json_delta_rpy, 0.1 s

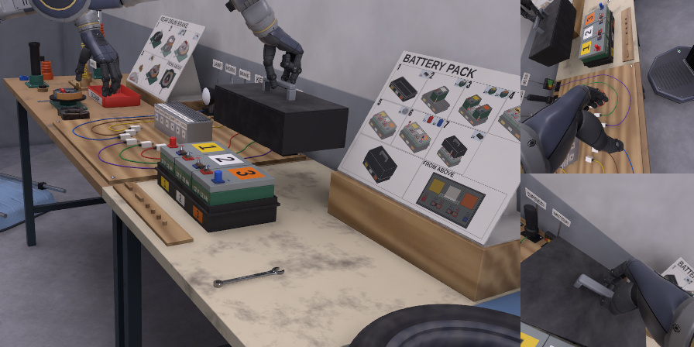R 624 -212 269, 3 2 -100, 96 -27 2, 12, tips 15 33 124, 23 59 126, 6 60 125, -10 43 56, -22 41 51. L 420 270 201, -7 25 -97, -25 93 26, 85, tips 15 3 124, 21 -97 125, 4 -97 125, -12 -98 122, -27 -94 107. Base. Camera -446 -1173 534, 69 65 -32, 70 -71 6

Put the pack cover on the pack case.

{"right": {"position": {"x": -15.0, "y": 3.1, "z": 0.3}, "grip": 0.01}, "left": {"grip": 0.89}}
